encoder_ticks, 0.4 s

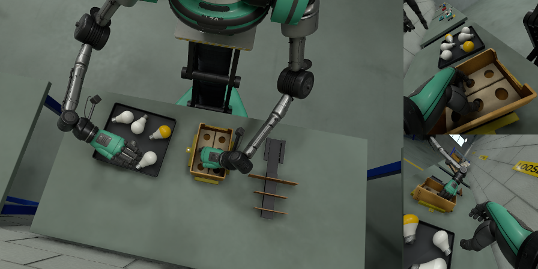R joints 26 42 -20 83 100 -72 -70, 492 -204 1030, 10 36 -93, 24 89 37, 64, tips 15 7 125, 21 86 126, 4 87 125, -12 87 122, -28 89 109. L joints 28 20 -36 75 69 -82 -62, 408 67 883, -21 1 -98, -2 100 1, 30, tips 15 -17 124, 15 -80 125, 7 -43 73, -10 -40 64, -22 -39 57. Torso joints 418. Base. Camera 651 85 1941, -28 -6 -96, -20 98 -1
2345,2522,1819,2992,3188,1226,1246,64,15,7,125,21,86,126,4,87,125,-12,87,122,-28,89,109,2365,2274,1635,2903,2828,1120,1347,30,15,-17,124,15,-80,125,7,-43,73,-10,-40,64,-22,-39,57,418,0,0,2048

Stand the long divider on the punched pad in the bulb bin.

2345,2522,1819,2992,3188,1226,1246,64,15,7,124,21,86,126,4,87,125,-12,87,122,-28,90,109,2383,2301,1656,3009,2847,1054,1434,28,15,-17,124,15,-78,125,7,-43,74,-10,-40,66,-22,-39,59,418,0,0,2048
